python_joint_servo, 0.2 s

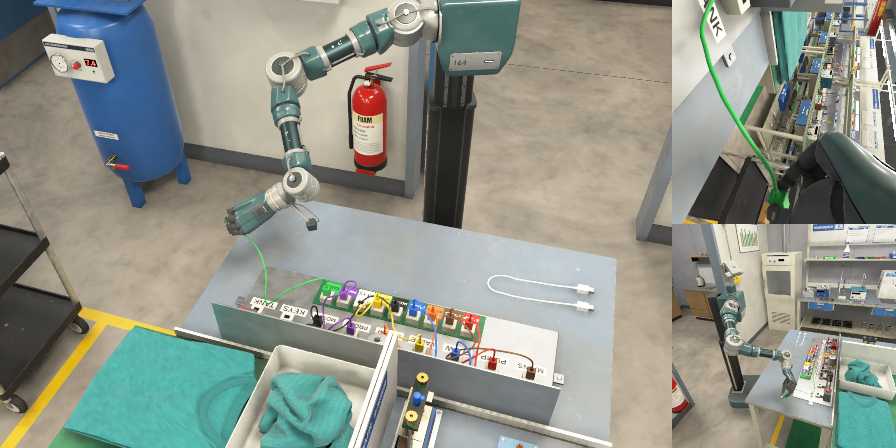R joints 51 70 -75 82 17 -83 46, 461 -623 916, -46 -66 -59, 82 -58 1, 3, tips 15 34 124, 16 59 125, 7 44 67, -10 42 60, -21 40 54. Torso joints 751. Base. Camera 1636 -295 2003, -73 -4 -68, -1 100 -5
arm.servo_j([0.895, 1.222, -1.305, 1.425, 0.294, -1.448, 0.807])
arm.gripper.move(0.003)
arm.move_thumb(0.015, 0.034, 0.124)
arm.move_index(0.016, 0.059, 0.125)
arm.move_middle(0.007, 0.044, 0.067)
arm.move_ring(-0.010, 0.042, 0.060)
arm.move_little(-0.021, 0.040, 0.054)
torso.move(0.751)
base.move(0.000, 0.000, 0.000)

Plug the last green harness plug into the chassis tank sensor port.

arm.servo_j([0.895, 1.221, -1.305, 1.426, 0.294, -1.449, 0.807])
arm.gripper.move(0.000)
arm.move_thumb(0.015, 0.039, 0.123)
arm.move_index(0.016, 0.054, 0.123)
arm.move_middle(0.007, 0.044, 0.066)
base.move(-0.024, -0.044, 0.074)
